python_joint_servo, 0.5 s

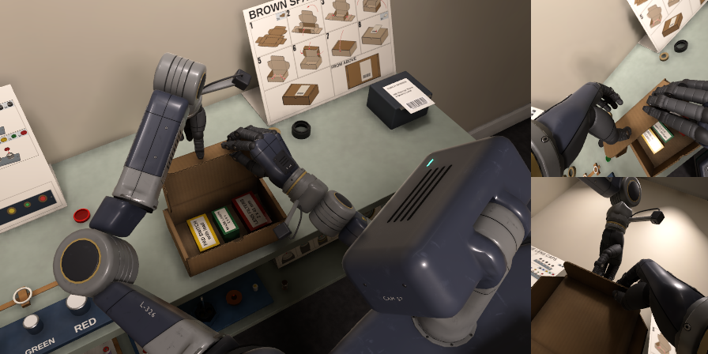R joints 22 20 -51 108 -38 -15 53, 564 2 1012, 87 40 -29, 29 7 96, 0, tips 17 43 123, 20 55 127, 4 54 125, -13 52 123, -28 50 109. L joints 16 97 -65 65 70 -92 32, 597 57 1028, -15 4 -99, -96 24 15, 48, tips 15 -15 124, 21 -79 126, 4 -78 125, -13 -79 122, -28 -81 109. Torso joints 467. Base. Camera -99 283 1758, 57 -31 -76, -50 -87 -2
right.servo_j([0.378, 0.342, -0.887, 1.880, -0.666, -0.262, 0.926])
right.gripper.move(0.000)
right.move_thumb(0.017, 0.043, 0.123)
right.move_index(0.020, 0.055, 0.127)
right.move_middle(0.004, 0.054, 0.125)
right.move_ring(-0.013, 0.052, 0.123)
right.move_little(-0.028, 0.050, 0.109)
left.servo_j([0.276, 1.700, -1.129, 1.131, 1.218, -1.613, 0.556])
left.gripper.move(0.048)
left.move_thumb(0.015, -0.015, 0.124)
left.move_index(0.021, -0.079, 0.126)
left.move_middle(0.004, -0.078, 0.125)
left.move_ring(-0.013, -0.079, 0.122)
left.move_little(-0.028, -0.081, 0.109)
torso.move(0.467)
base.move(0.000, 0.000, 0.000)

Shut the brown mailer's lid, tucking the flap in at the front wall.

right.servo_j([0.387, 0.347, -0.895, 1.883, -0.657, -0.260, 0.917])
right.move_thumb(0.019, 0.075, 0.105)
right.move_index(0.019, 0.029, 0.115)
right.move_middle(0.004, 0.044, 0.120)
right.move_ring(-0.012, 0.045, 0.119)
right.move_little(-0.027, 0.048, 0.109)
left.servo_j([0.277, 1.699, -1.129, 1.133, 1.217, -1.612, 0.557])
left.move_thumb(0.015, -0.016, 0.125)
